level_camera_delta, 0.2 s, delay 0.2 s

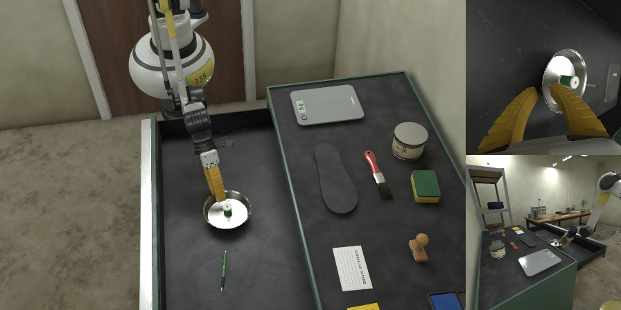R -125 1350 1058, 20 84 -51, 31 -55 -78, 28. Camera 2082, -4 74 68, 100 6 0

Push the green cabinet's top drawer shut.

R485456522501502500499
